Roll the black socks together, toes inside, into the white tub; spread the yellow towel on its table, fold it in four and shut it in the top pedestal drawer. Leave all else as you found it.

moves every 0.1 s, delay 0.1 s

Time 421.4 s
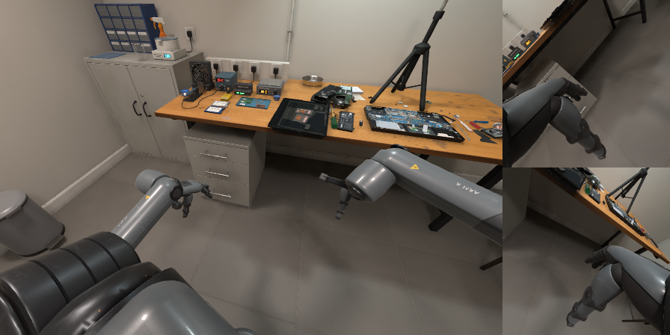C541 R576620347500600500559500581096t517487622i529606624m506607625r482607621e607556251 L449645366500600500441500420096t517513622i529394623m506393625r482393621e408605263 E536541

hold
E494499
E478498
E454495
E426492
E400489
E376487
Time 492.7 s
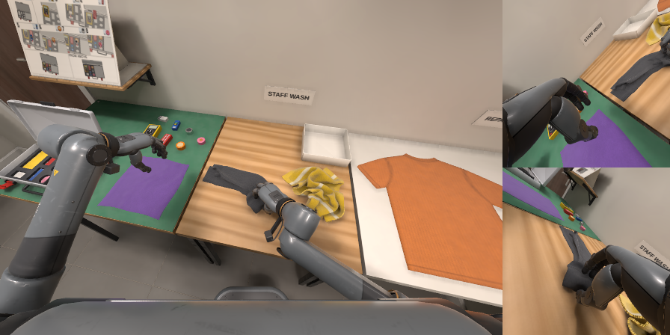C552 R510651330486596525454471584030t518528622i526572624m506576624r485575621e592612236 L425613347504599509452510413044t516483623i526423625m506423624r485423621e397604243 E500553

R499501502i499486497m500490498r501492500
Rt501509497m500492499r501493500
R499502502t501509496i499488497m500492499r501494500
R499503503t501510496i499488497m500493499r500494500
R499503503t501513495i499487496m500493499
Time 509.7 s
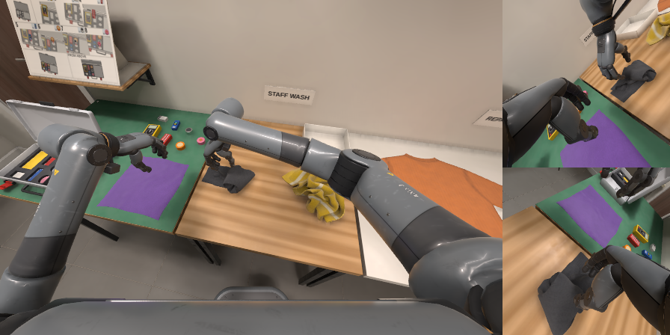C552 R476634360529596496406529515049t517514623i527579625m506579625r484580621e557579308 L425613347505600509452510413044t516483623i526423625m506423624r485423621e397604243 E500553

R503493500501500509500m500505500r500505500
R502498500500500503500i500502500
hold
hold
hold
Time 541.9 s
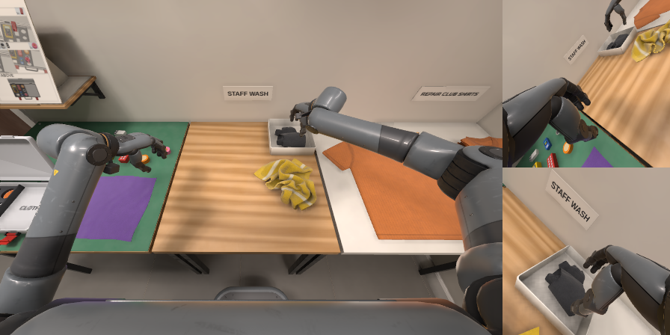C552 R550622399499600509480491597071t516503623i528590624m506591624r484590621e604563295 L425613347505600509452510413044t516483623i526423625m506423624r485423621e398604243 E500553

R525482462500494501500t500503500m500498500
R529491461500493501500t500502500i500498500m500499500r500496500e533477464
R531495461500492500500t501509500i500494500m500497500r501494500
R532496461499492500500t500501500i500498500m500498500r500498500
R532496461499492500500t500505500i499494500m500495500r500495500
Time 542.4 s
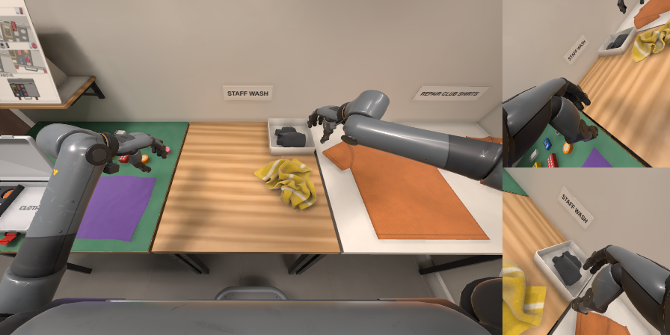C552 R565615378497599510467489594058t517511624i527584624m506587624r484585621e620550275 L425613347505600509452510413044t516483623i526423625m506423624r485423621e398604243 E500553

R532497460499491500500t500503500i500495500m500495500r500495500
R532497461499491500500i499495500m500495500
R531496463499492501500t500504500i500496500m500495500r500495500
R528497467499494501500t500503500m500495500
R517498480500496500500t500503500i500498500m500495500
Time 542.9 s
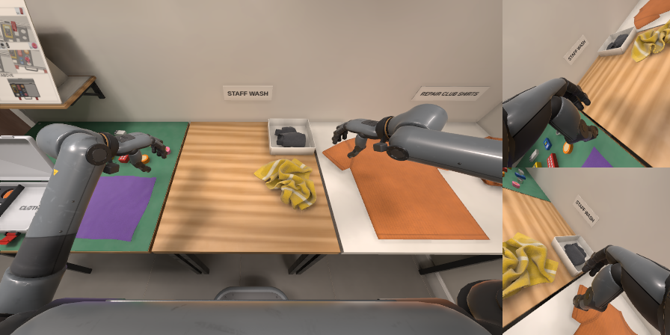C552 R582613358495599509454490588048t517515624i526578625m506580624r485578621e626534255 L425613347505600509452510413044t516483623i526423625m506423624r485423621e398604243 E500553

R506499493t500507499i500495500m500498500
Rt500501500i500499500m500499500
hold
Ri500502500
hold
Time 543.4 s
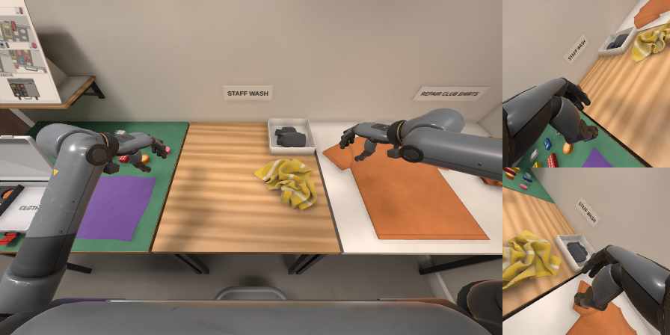C552 R583613356495599509453490588043t517517624i526576625m506578624r485577621e626532253 L425613347505600509452510413044t516483623i526423625m506423624r485423621e398604243 E500553

hold
R501501500
Re502507497
Re503511495
Re502510497
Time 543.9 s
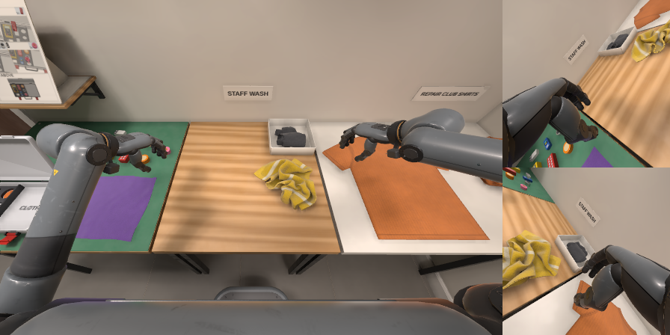C552 R583613356495599509453490587044t517517624i526577625m506578624r485577621e626534253 L425613347505600509452510413044t516483623i526423625m506423624r485423621e398604243 E500553

R500499500e502511497
Re502514497
Re502515496
Re502520496
Re502523495
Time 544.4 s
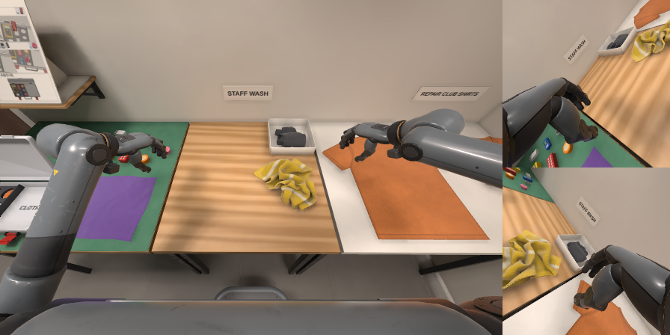C552 R583613356495599509453490588044t517517624i526577625m506578624r485577621e627540251 L425613347505600509452510413044t516483623i526423625m506423624r485423621e398604243 E500553

R500500499e501529494
Re500535493
Re498538493
Re495542494
Re491546497
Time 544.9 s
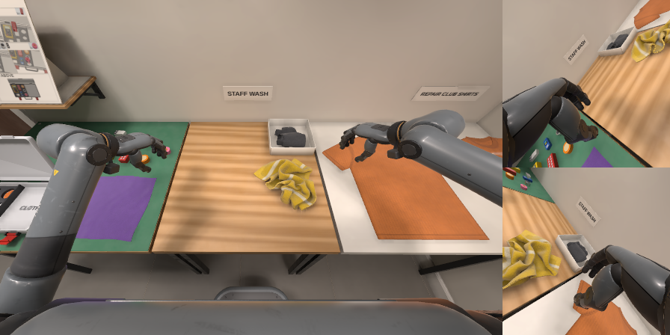C552 R583613356495599509453490588044t517517624i526577625m506578624r485577621e628557247 L425613347505600509452510413044t516483623i526423625m506423624r485423621e398604243 E500553

Re487547499
Re483545501
R499501500e480544502
Re476543504
Re473541507
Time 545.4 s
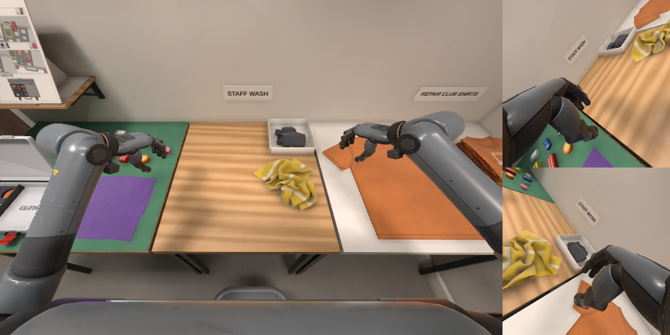C552 R583613356495599509453489588044t517517624i526577625m506578624r485577621e620582246 L425613347505600509452510413044t516483623i526423625m506423624r485423621e398604243 E500553

R499500500499500500500e476531507
Re487515505
hold
hold
hold
Rt500499500i500502500
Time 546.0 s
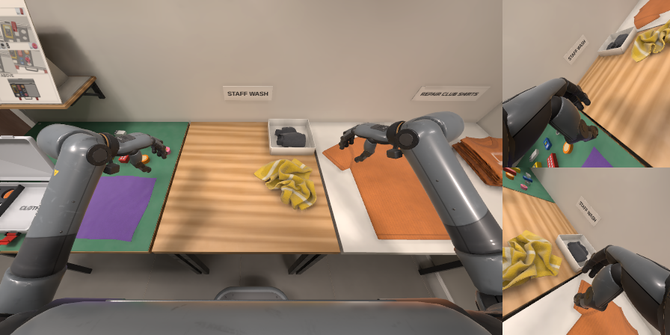C552 R583613356495600509453490588044t517517624i526577625m506578624r485577621e611596248 L425613347505600509452510413044t516483623i526423625m506423624r485423621e398604243 E500553

R500500500t500492501i501510502m500505501r501493498
Rt500481501i502518502m500515502r502475485
Rt500475499i502525499m500524501r502465466
Rt500478497i502517498m500524499r502472452
Ri501511497r500487462
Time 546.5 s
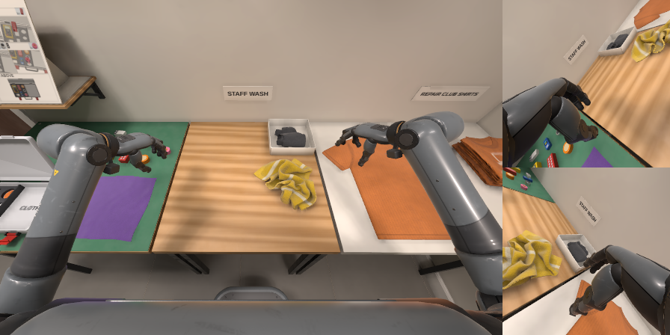C552 R583613356495600509453490588086t517496624i528600626m506596626r487546597e611595248 L425613347505600509452510413044t516483623i526423625m506423624r485423621e398604243 E500553

hold
Rr500500493
hold
hold
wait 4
R493505504500497499500t500506502i500496501m500495500 L518505503500502500500i500501500m500501500r500501500
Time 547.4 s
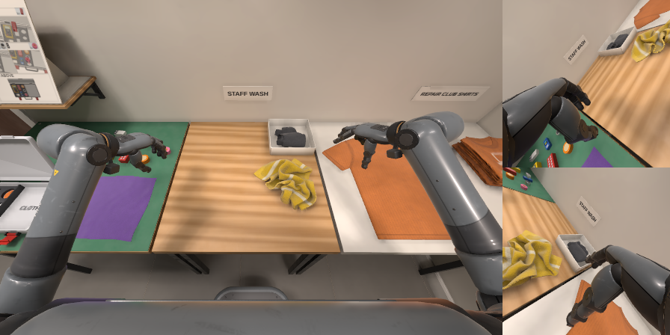C552 R583613356495600509453490588096t517487622i529606623m506607625r487540567e611595248 L425613347505600509452510413044t516483623i526423625m506423624r485423621e398604243 E500553

R485510508500494498500t500509502i499493501 L536510507499505501500
R483512511499494497500i499492501m500495500 L544512510499506501500t500499500
R483513511499494497500t500506500i499494500m500495500 L545512510499506500500r500501500
R482512510500493498500t500504500i500495500m500495500 L545512509500506500500t501495500i500502500m500501500
R482512509500493498500t500504500i500495500m500493500 L545512508500506501500t500499500i500501500r500501500
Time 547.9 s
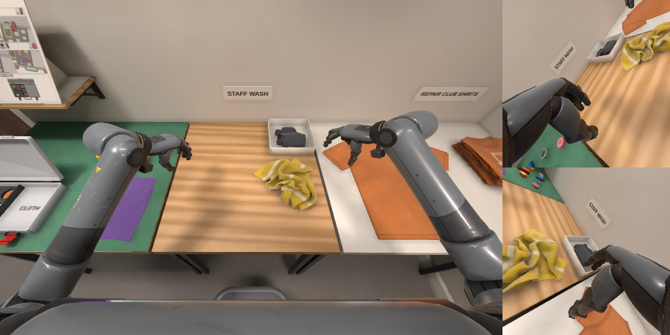C552 R575619360499600507444493582085t517497624i528596625m506600625r487540567e609596254 L445619351504600507444508418042t516482623i526424625m506424624r485424621e401606250 E500553

R482512509499493497500t500505500i499495500 L544512508500506501500t500497500i500502500m500501500
R482512510499494497500i499495500m500493500 L544512508499506500500t500501500i500499500m500499500r500501500e518507521
R482512511500494498500t500504500i500495500 L544512509499507500500i500501500m500501500e520506521
R482512510500494498500t500505500i500495500m500493500 L545512509500507500500t500501500i500499500m500499500r500501500
R482512510500493497500i499495500 L545512508500506500500i500501500m500501500
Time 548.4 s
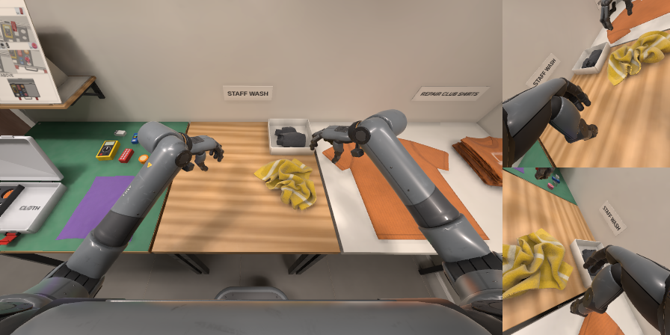C552 R566625366502600506434497575070t517503624i527589625m506591624r487540567e606596262 L469626355504600505434506425040t517481623i526425625m506424624r485425621e410609261 E500553

R482512510500493497500t500506500i499495500m500493500 L544512508499506500500t500499500i500501500m500502500r500501500
R482512510499494498500i500495500 L544511509499506501500t500496500i500502500m500501500
R482512510499494498500t500506500i500495500m500495500 L544512509500506501500t500499500m500502500r500501500
R482512510500493498500i500495500m500495500 L545512508500506500500t500497500i500502500m500501500
R482512509500493497500t500506500i500495500m500493500 L545511508500506500500t500501500i500499500m500499500r500501500
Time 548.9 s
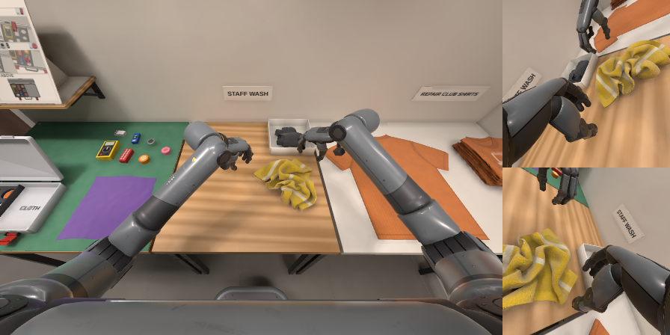C552 R555633372507600505424502565053t517511624i527580625m506582625r487540567e600597273 L496633360503600503425504434036t517479623i526427624m506426624r485426621e424609276 E500553

R483512509500494497500t500509500i500495500m500495500 L543511508499506500500i500500501m500501500
R484511509499494498500t500504500i500495500m500495500 L539511507499506500500t500501500i500500501
R490506505t500503500i500496500m500496500 L524507504i500501500m500501500
Rt500499500i500499500m500499500
R500499499t500508499i500496500m500497499r500501499 L500499499
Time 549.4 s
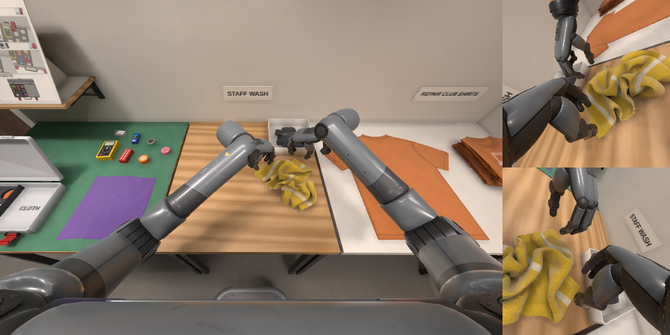C552 R549638376510599505419505558040t517517624i526574625m506574625r487540567e595596278 L512638363502600501420502440036t517479624i526427625m506427624r485427621e434607283 E500553

R500499499501500500500t500502500i500499500m500499500r500501500
Rt500505500i500497500m500497500
Rt500499500i500501500m500500501r500500501
hold
Rm500501500
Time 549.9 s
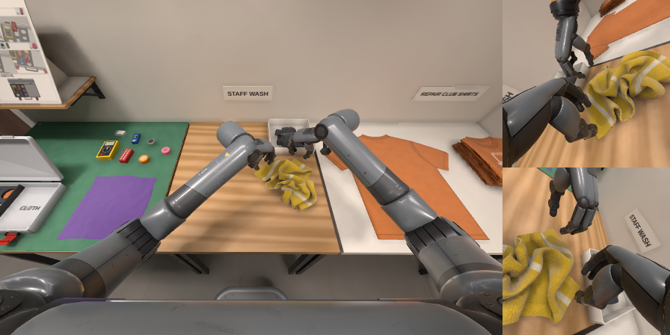C552 R549638376510599505419505558034t517522624i526572625m506573625r487541567e595596278 L512637363502600501420503440036t517479624i526427625m506427624r485427621e434607283 E500553

L499499500
hold
hold
hold
R500513501500500501500 L499513499
R500526502500500503500 L498525498
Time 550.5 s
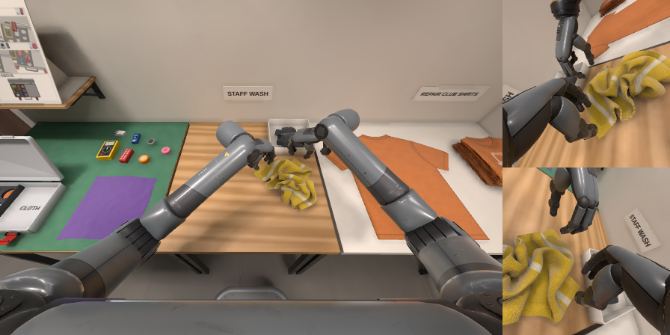C552 R549638376510599506419505558036t517521623i526573625m506573625r487540567e595597278 L512638363502600502420503440036t517479624i526427625m506427624r485427621e434608282 E500553

R500529502500500504500 L497529498
R500526502500500503500 L498525499
R500521501 L499521499
R499516500t500502500i500497500m500497500 L500516499t500498500i500502500m500502500r500503500
R500508499t500505499m500497499r500500499 L500509500t500495499i500503499m500501500r501506500
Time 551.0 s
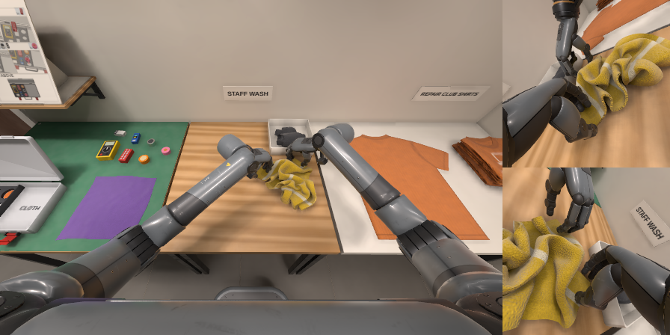C552 R549651377505600505419501558036t517521623i526573625m506573625r487540567e592599278 L511651362502600501420503440036t517479624i526427625m506427624r485427621e434610280 E500553

R502503498t500502500i500498500m500498500 L501503501t500498500i500502500m500502500r500502500
R503503498t500504500i500497500m500497500 L502502501t500499500m500500501r500504500
Rt501510499i500495499m500495499 L502502502t501488498i499507499m500503499
R503503499t502522494i499488497m500489496r500500497 L502502502t503475493i499514497m500507498r500504500
R503503498t504532488i499483495m500485494 L502502502t503468488i499517495m500509497r500503500
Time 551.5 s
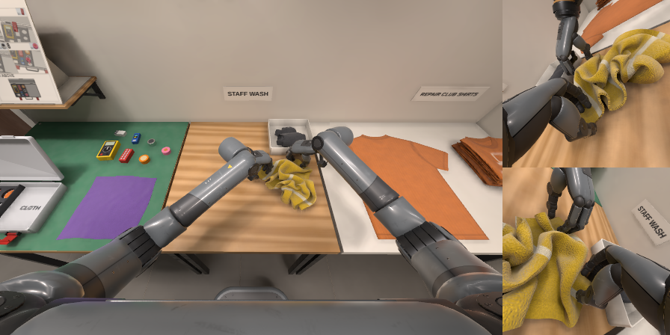C552 R549653377505600506419501558027t517525623i526569624m506569624r487540566e592600277 L512652363503600502420503440028t517475623i525431624m506430624r486432621e435610280 E500553

R503502498t503526490i499486496m500487496r500500497 L502501501i499515495m500509498r500504500
Ri499489497m500490497r500500497 L501501501t502485493i499511496m500507498r500504500
R502501498t502517493m500491497 L501501502t502485494i499512496m500506499r500504500
R502501498t502518492i499487496m500490496r500500497 L502501502i499513496m500506499r500503500
R503501498t502519492i499486496m500489496r500500497 L502501502t502484493i499514496m500506499r500503500
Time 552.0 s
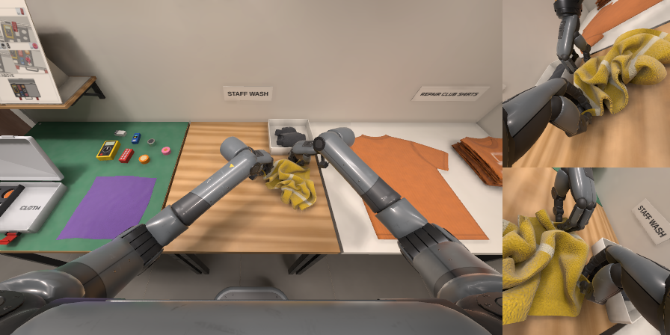C552 R551653376505600506419501558003t518541620i525561623m506559622r487541561e593600276 L513653364503600502420503440001t518456618i525440623m506438622r486438621e436609281 E500553

R504502499t502520491i499485495m500488495 L502501502t502483492i499515495m500507498r500503500
R503502499t502521491i499484495m500488495r500501498 L502501502t502482492i499516494m500507498r500503500
R503502499m500487495r500501498 L502501502t503481491m500507498r500503500
Rt502522490 L502501501i499516494m500507498
Rt503523489i499483494m500487494r500501499 Li499517494r500502500
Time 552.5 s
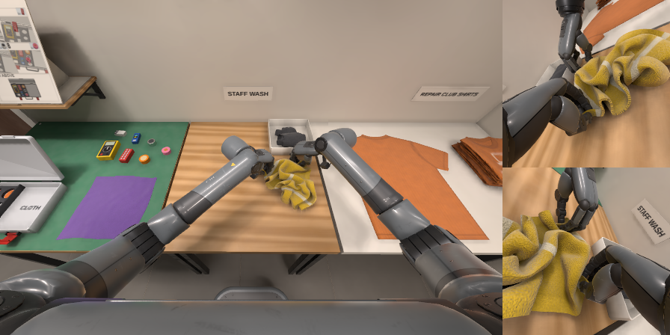C552 R551653375505600506419501558002t518541621i525560624m506558623r487541558e594600276 L514652365503600502420503440000t518456619i525440624m506440623r486442621e437609282 E500553

Rt503524489m500487494 Lt503480491m500507497
Li499517493m500508497
R502500499i499483494m500486494 L501499500t503479490i499518493r500501500
R502485499500502501500t503525488i499482493m500486493 L500485501501501499500m500509497r500502500
R502468499502503502500 L499467501501502498500t503479490
R501453499503504503500t503526488m500486493 L497454501502502498500
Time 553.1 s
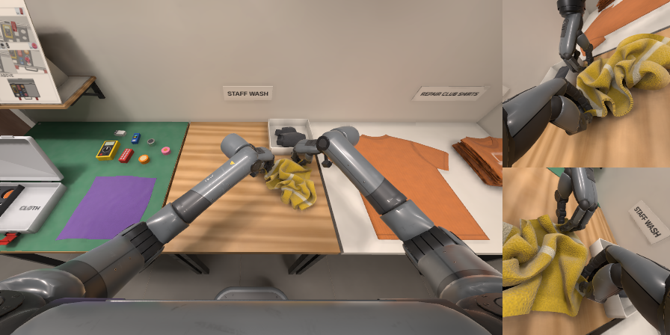C552 R552646374504600507420499560002t518540621i525559625m506557624r486542557e596599273 L514645364504600503420505441000t518457620i525440624m506441624r487445621e435608282 E500553

R499447499503504504500 L494448501502501497500t503478489i498519492
R495447501504504505500 L489447504502502497500m500509496r500501500
R491449504504505505500i498482493 L484449508502502497500
R488451506504506505500m500485492 L480451510501502496500
R485452506505506506500 L477451511501503496500e491488512
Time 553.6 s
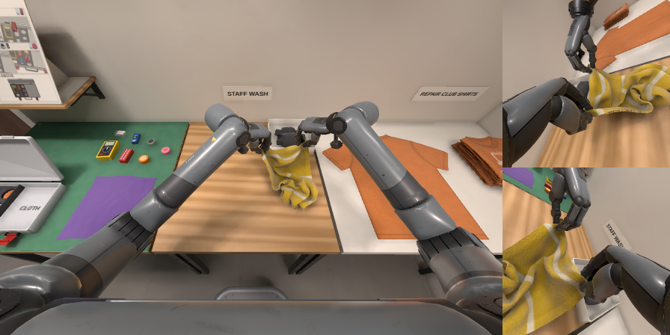C552 R549620376497599514426488566002t518540621i525560625m506558624r486542557e599596274 L508620367509599506418511443000t518456620i525440624m506441624r487447621e431604286 E500553

R484452505505506506500t503526487i498481492 L477452511502503496500
R485452506505506505500 L478452511503503496500
R484453506504505505500 L477453511502502497500
R483454506504505506500 L475453512502502497500
R482455508505506506500 L473455513502502496500
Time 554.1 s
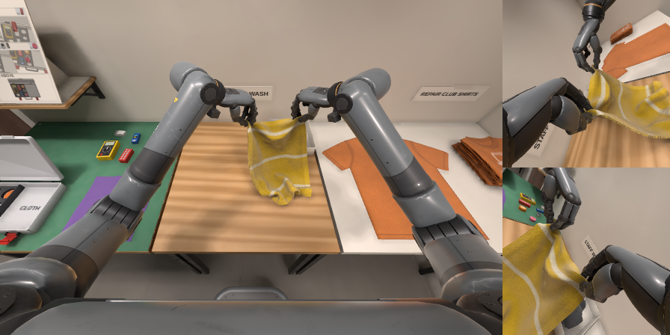C552 R539592380488596524436474573002t517541621i525560625m506558624r486542557e597593281 L495591374517598510417520448000t518456620i525440625m506441624r487447621e425595295 E500553

R480456508505506505500e486494520 L472456514502503496500
R477458509504505505500m500484492 L470458516502503497500
R475460510504505505500 L468460517502502497500
R473463511504505505500 L466462518502502497500
R470464512505505505500 L464464518502502497500
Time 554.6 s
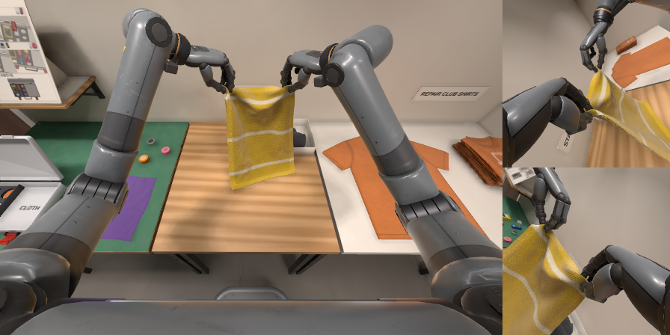C552 R528571385482593532446463576002t517541621i525560625m506558625r486542557e590589291 L480570382524596513416527453000t518456620i525440625m506441624r487447621e421585301 E500553

R470465512505505504500 L463465518502502497500
R470465512504505504500 L464465518502502496500
R471467511504504504500 L466467517502501497500
R475472509504504504500 L470472514502501498500
R487483505 L483483508
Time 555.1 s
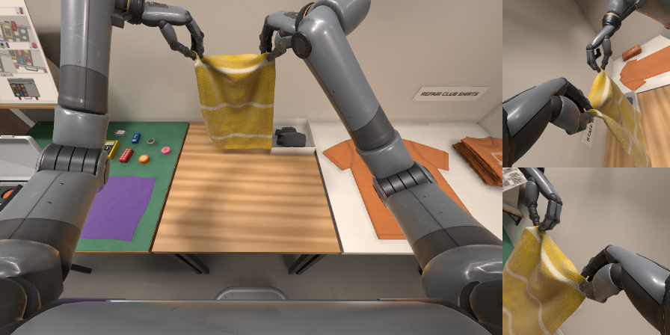C552 R512552392478589541456454577002t517541621i525560625m506558625r486542557e579581303 L461552392530594515416533457000t518456620i525440625m506441624r487447621e418570307 E500553

L495494503
R501500500
L502500500500500500500
hold
hold
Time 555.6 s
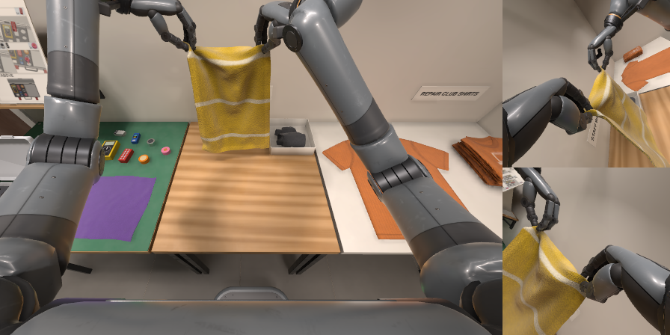C552 R510549393478588542458452577002t517541621i525560625m506558625r486542557e576579305 L458549394531594515416534458000t518456620i525440625m506441624r487447621e417565309 E500553

L499500499
R499500500
R499500500
hold
hold
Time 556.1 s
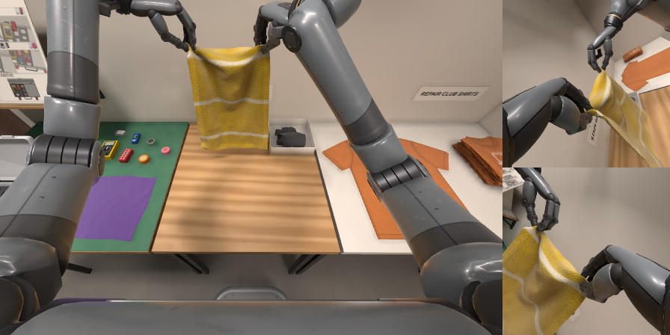C552 R509549393478588542458452577002t517541621i525560625m506558625r486542557e575579305 L458549394531594516416534458000t518456620i525440625m506441624r487447621e417565308 E500553

hold
hold
hold
hold
hold
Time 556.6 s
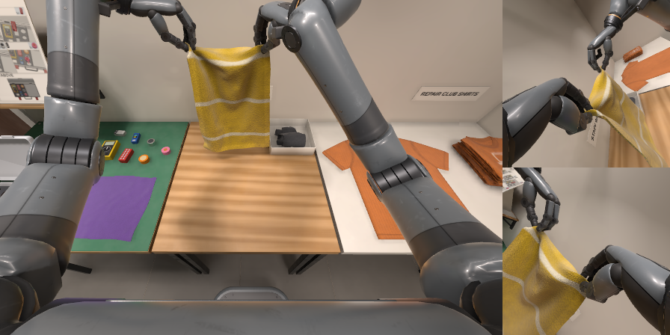C552 R509549393478588542458452577002t517541621i525560625m506558625r486542557e575579305 L458549394531594516416534458000t518456620i525440625m506441624r487447621e417565308 E500553

hold
hold
hold
hold
hold
